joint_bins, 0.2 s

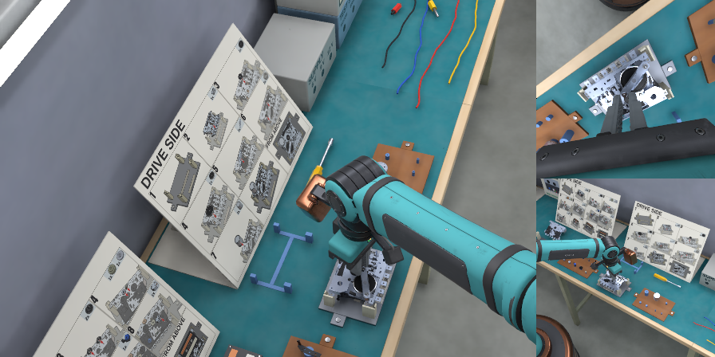R joints 16 -2 114 0 68 -15, 595 -149 846, 0 0 -100, 2 100 0, 11. Camera 178 419 2014, 45 -42 -79, -77 -63 -10

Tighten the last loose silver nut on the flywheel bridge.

129 128 128 127 128 198 15
